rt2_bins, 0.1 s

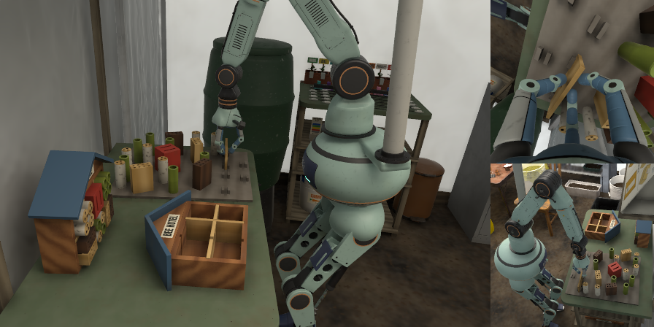R 335 -81 69, 0 0 -100, 100 -5 0, 22, tips 0 -19 147, 16 9 146, -16 9 147. Base. Camera 407 1110 581, -11 -90 -43, -99 9 7

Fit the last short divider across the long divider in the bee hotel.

0 128 128 128 128 128 128 231 128 130 128 126 127 128 130 127 128 128 128 128
